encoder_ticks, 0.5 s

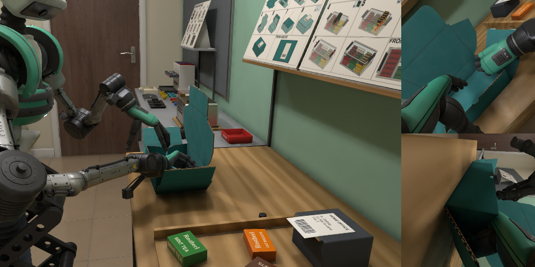R joints 28 55 -49 114 38 -16 -51, 523 -109 32, 83 5 -56, 1 99 10, 0, tips 12 41 122, 19 52 125, 4 54 125, -12 55 122, -30 50 109. L joints 32 17 -47 130 6 -102 41, 407 7 106, 1 0 -100, -98 21 -1, 96, tips 16 12 123, 21 -106 124, 4 -107 125, -13 -107 121, -28 -103 103. Torso joints 216. Base. Camera 312 -1041 459, 24 93 -28, 97 -24 3
2371,2669,1486,3340,2482,1865,1467,0,12,41,122,19,52,125,4,54,125,-12,55,122,-30,50,109,2411,2243,1517,3525,2119,882,2515,96,16,12,123,21,-106,124,4,-107,125,-13,-107,121,-28,-103,103,216,0,0,2048

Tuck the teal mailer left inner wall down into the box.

2365,2659,1480,3312,2471,1891,1456,0,18,66,111,20,38,119,4,46,121,-12,52,120,-27,49,108,2422,2372,1715,3569,2452,950,2257,96,15,12,123,21,-106,124,4,-107,125,-13,-107,121,-28,-105,102,215,0,0,2048
